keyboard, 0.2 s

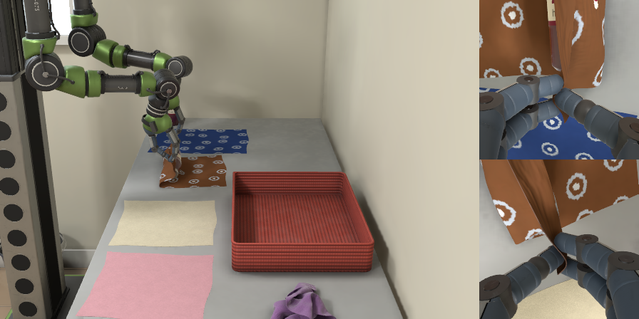R -216 685 1743, 31 95 0, 94 -30 -14, 0, tips 0 -3 145, 12 5 147, -12 5 147. L -228 685 1971, 18 98 0, -98 18 4, 0, tips 0 5 141, 12 -5 144, -12 -5 144. Base. Camera 1587, 0 37 93, 100 0 0

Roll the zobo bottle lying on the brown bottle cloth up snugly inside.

R> d12 f15 j4 thumb 0 2 -2 index 0 -1 -1 middle 0 -1 -1 L> d12 f11 w1 j2
